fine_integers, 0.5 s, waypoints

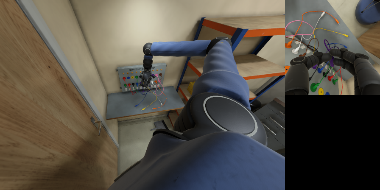R 613 -607 279, 4 -1 -100, -16 99 -2, 0, tips 0 -13 159, 15 2 159, -15 13 161. Base. Head -44 46. Camera 112 -66 917, 49 -48 -73, -70 -72 0
61346,-60715,27897,-2536,30904,-269,0,0,-1334,15852,1517,168,15914,-1517,1295,16079,0,0,0,-7722,8085

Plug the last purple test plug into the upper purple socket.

62011,-72765,28399,8679,29973,-731,0,0,627,14517,1517,-1322,14903,-1517,-591,15045,-2,-2,-4,-7718,8085
